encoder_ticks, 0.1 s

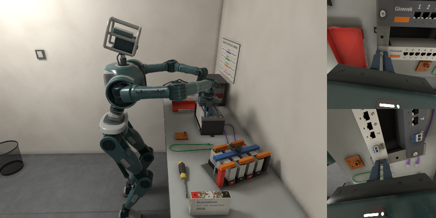R joints 102 26 -106 78 -77 82 -38, 540 -133 139, 0 0 -100, 100 -5 0, 9. L joints 91 23 -88 76 -90 93 42, 538 104 139, -1 0 -100, -19 -98 0, 9. Torso joints 393. Base. Camera 250 -1205 712, 2 90 -44, 100 -2 0
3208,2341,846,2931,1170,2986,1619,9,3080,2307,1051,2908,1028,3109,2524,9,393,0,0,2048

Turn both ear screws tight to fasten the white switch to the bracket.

3223,2335,822,2930,1189,2973,1946,0,3080,2310,1054,2912,1026,3108,2206,0,390,0,0,2048
